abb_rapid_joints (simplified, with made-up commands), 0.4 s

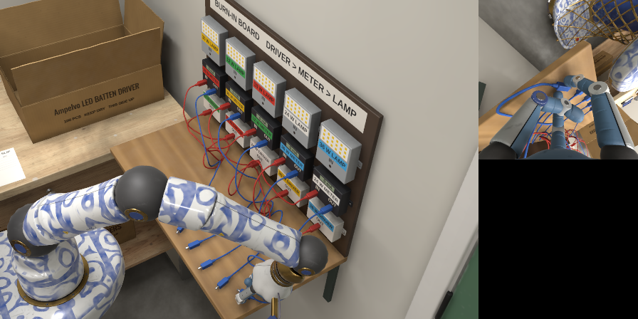R joints 52 47 15 76 -1 84 -158, 417 -285 13, -21 40 -89, -43 78 45, 28, tips 0 28 103, 17 9 147, -16 9 147. Torso joints 527. Base. Camera 25 -831 1053, 40 61 -68, 85 -53 2
MoveAbsJ [52.2,46.8,14.8,75.5,-0.7,83.7,-157.7], v10, fine, tool0;
g_MoveTo 28.3;
Set_thumb [0.0,28.3,102.6];
Set_index [17.1,9.0,146.9];
Set_middle [-16.4,9.2,146.6];
Set_torso [526.9];
Set_base [0.0,0.0,0.0];

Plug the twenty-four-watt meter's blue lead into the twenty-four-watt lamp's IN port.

MoveAbsJ [52.1,46.8,14.9,75.5,-0.7,83.8,-157.8], v10, fine, tool0;
g_MoveTo 4.4;
Set_index [1.9,1.5,140.1];
Set_middle [-2.3,1.7,139.7];
